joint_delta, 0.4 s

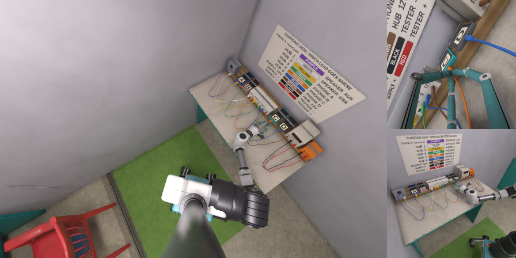R joints 5 18 -22 77 -65 -59 -80, 628 -426 48, 70 -68 -22, -16 15 -98, 0, tips 0 -3 200, 6 4 201, -6 4 201. Torso joints 488. Base. Camera 28 9 1142, 35 9 -93, 24 -97 0

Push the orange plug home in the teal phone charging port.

R510504503488505508501506t500512496i485491493m515491493 B500500500
